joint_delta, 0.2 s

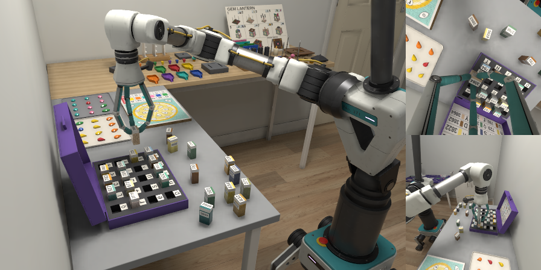R joints 129 48 -86 88 102 -108 -44, 708 -321 119, -1 0 -100, 7 100 0, 17, tips 0 -13 198, 14 8 199, -14 8 199. Torso joints 109. Base. Camera 947 534 594, -42 -76 -49, -88 47 3

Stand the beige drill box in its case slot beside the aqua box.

R496418483378477516453485t500507497i487494495m513494495 B500500500
